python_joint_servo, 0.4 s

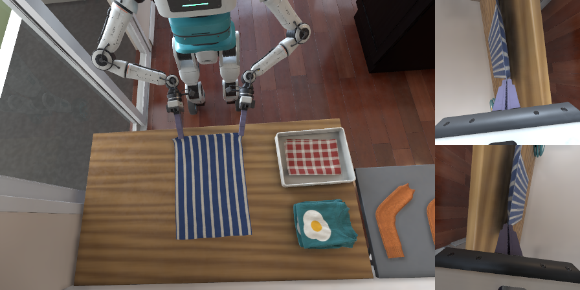R joints 56 39 -104 108 -22 -69 18, 552 -131 848, 92 8 -39, 39 0 92, 2. L joints 22 44 -61 109 -26 -46 -7, 556 157 849, 91 -18 -38, -39 0 -92, 2. Torso joints 396. Base. Camera 942 101 1899, -30 -5 -95, 4 100 -7
right.servo_j([0.977, 0.675, -1.821, 1.887, -0.387, -1.205, 0.322])
right.gripper.move(0.002)
left.servo_j([0.388, 0.761, -1.069, 1.901, -0.454, -0.795, -0.121])
left.gripper.move(0.002)
torso.move(0.396)
base.move(0.000, 0.000, 0.000)

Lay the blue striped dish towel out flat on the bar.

right.servo_j([0.907, 0.665, -1.844, 1.872, -0.485, -1.240, 0.364])
right.gripper.move(0.004)
left.servo_j([0.301, 0.756, -1.059, 1.889, -0.582, -0.774, -0.050])
left.gripper.move(0.000)
